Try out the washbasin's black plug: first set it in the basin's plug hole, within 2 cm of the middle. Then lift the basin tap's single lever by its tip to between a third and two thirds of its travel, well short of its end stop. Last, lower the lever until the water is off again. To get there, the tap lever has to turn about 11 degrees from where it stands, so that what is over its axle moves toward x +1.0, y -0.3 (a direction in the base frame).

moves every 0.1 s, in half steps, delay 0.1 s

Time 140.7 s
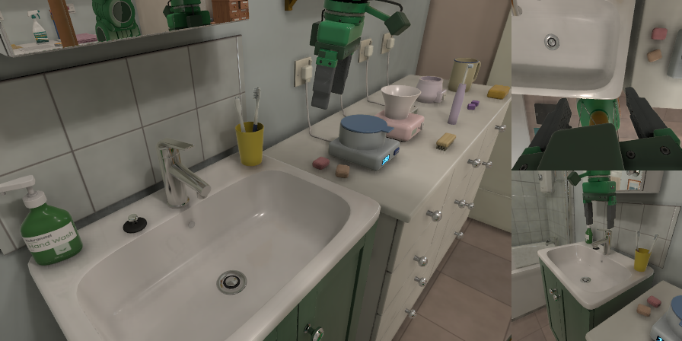C531 R533549390489599506549500587079e584446347

R410534450507500514500
R410534452507500514496
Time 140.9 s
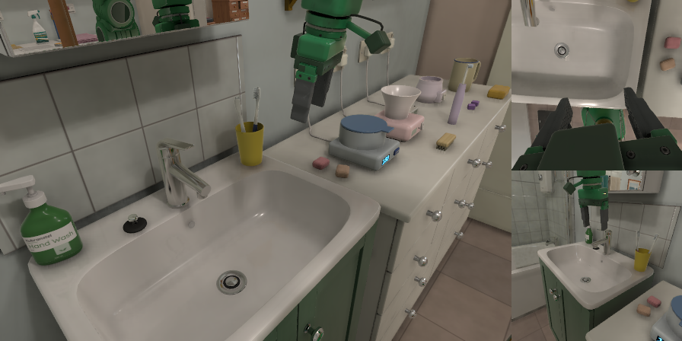C531 R523553385485598509550500587075e578449343

R410534450505500513500
R410532450505500515497
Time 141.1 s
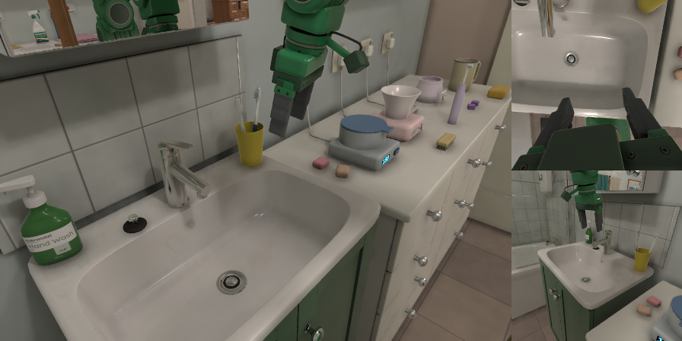C531 R513557380481597512550499587071e572451339

R412534451505500513500
R410534452507500514496
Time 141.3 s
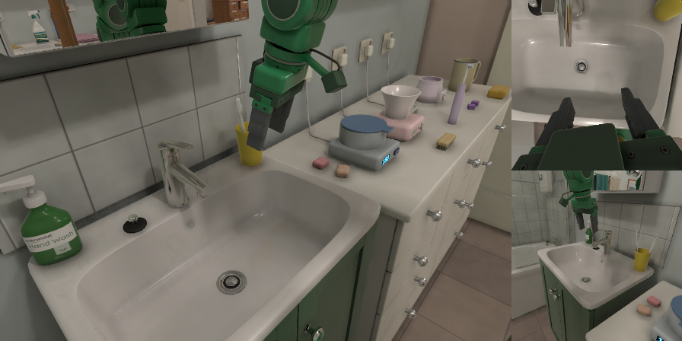C531 R504560375476596514550500587068e566454335

R410536452505500513500
R409536453505500513496
